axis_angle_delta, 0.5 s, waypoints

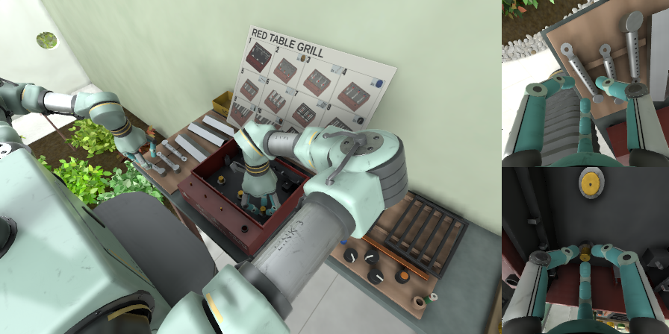R 420 -30 43, -9 -16 -98, 89 -45 -1, 23, tips 0 -20 147, 17 10 147, -17 10 146. L 304 397 54, 12 1 -99, 99 12 12, 38, tips 0 27 147, 23 -13 146, -23 -13 146. Base. Camera 147 -286 676, 44 47 -77, 67 -74 -7

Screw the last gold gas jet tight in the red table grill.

right position: 0.1 0.0 0.0; rotation: 0.09 0.15 0.98 39.6; gripper: 1.1; thumb: 0.0 0.7 0.0; index: -0.7 -0.4 -0.1; middle: 0.5 -0.3 0.0
left position: 0.0 0.0 0.0; thumb: 0.0 0.0 -0.1; index: 0.0 0.0 0.0; middle: 0.0 0.0 0.0
base: 0.0 0.0 0.0
